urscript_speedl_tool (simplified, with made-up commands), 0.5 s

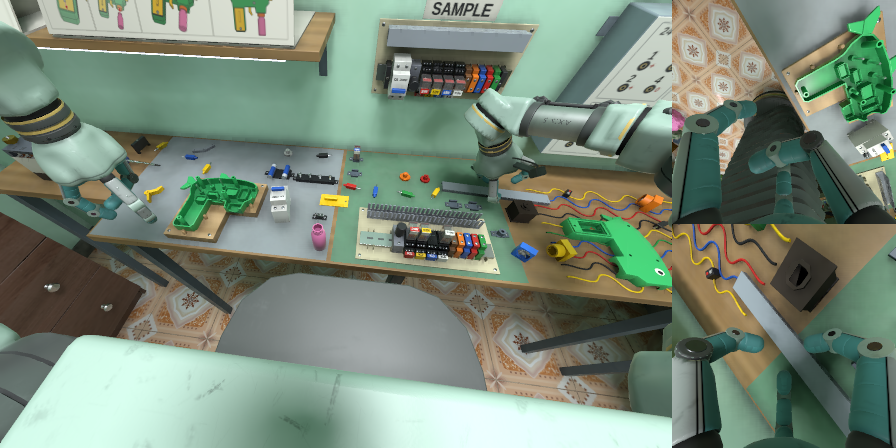R 429 447 433, 55 84 0, -84 55 -1, 48, tips 0 -32 133, 28 16 133, -27 16 133. L -361 328 273, 0 100 0, 12 0 99, 60, tips 0 -28 106, 38 -22 147, -37 -22 146. Base. Head 7 55. Camera 475, 0 82 58, 100 0 0

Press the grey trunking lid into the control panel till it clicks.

right: speedl(in_tool([-0.001, 0.001, 0.028, 0.00, 0.00, 0.00]), a=5)
right: rq_move(169)
right: set_thumb([0.000, 0.000, 0.000])
right: set_index([0.000, 0.000, 0.000])
right: set_middle([0.000, 0.000, 0.000])
left: speedl(in_tool([0.000, 0.000, 0.000, 0.00, 0.00, 0.00]), a=5)
left: rq_move(147)
left: set_thumb([0.000, 0.000, 0.000])
left: set_index([0.000, 0.000, 0.000])
left: set_middle([0.000, 0.000, 0.000])
set_base([0.000, 0.000, 0.000])
set_head([0.00, 0.00])
